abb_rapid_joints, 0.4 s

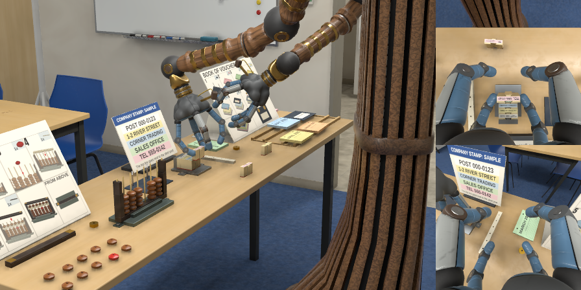R joints -61 -57 21 119 -40 -38 -143, 422 -341 162, 78 -1 -63, -46 -69 -55, 105, tips 0 -62 178, 63 0 178, 0 63 179, -62 0 179. L joints -71 44 78 53 -50 -97 -53, 470 -126 96, -40 19 -90, -29 90 31, 80, tips 0 50 178, 49 0 178, 1 -50 179, -51 1 178. Torso joints 612. Base. Camera 189 2066 772, 10 -95 -29, -99 -11 -1
T_ROB_R: MoveAbsJ [-61.2,-57.0,20.8,118.6,-39.5,-37.9,-142.7], vmax, fine, tool0;
T_ROB_R: g_MoveTo 105.3;
T_ROB_R: Set_thumb [0.0,-62.4,178.5];
T_ROB_R: Set_index [62.7,0.0,178.4];
T_ROB_R: Set_middle [0.2,62.5,178.7];
T_ROB_R: Set_ring [-62.5,-0.1,178.8];
T_ROB_L: MoveAbsJ [-71.1,43.9,78.3,52.8,-49.9,-96.8,-53.4], vmax, fine, tool0;
T_ROB_L: g_MoveTo 80.3;
T_ROB_L: Set_thumb [0.0,50.0,177.7];
T_ROB_L: Set_index [48.6,0.0,177.9];
T_ROB_L: Set_middle [1.4,-49.9,178.6];
T_ROB_L: Set_ring [-50.9,0.9,178.3];
Set_torso [611.5];
Set_base [0.0,0.0,0.0];

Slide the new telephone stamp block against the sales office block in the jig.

T_ROB_R: g_MoveTo 105.7;
T_ROB_R: Set_thumb [0.0,-62.5,178.5];
T_ROB_R: Set_index [63.1,0.0,178.5];
T_ROB_R: Set_middle [0.3,62.8,178.7];
T_ROB_R: Set_ring [-63.3,-0.2,178.8];
T_ROB_L: MoveAbsJ [-70.2,44.0,78.0,51.5,-49.9,-96.0,-53.0], vmax, fine, tool0;
T_ROB_L: g_MoveTo 78.6;
T_ROB_L: Set_index [48.5,0.0,177.7];
T_ROB_L: Set_middle [0.1,-48.7,177.9];
T_ROB_L: Set_ring [-49.6,-0.3,177.6];
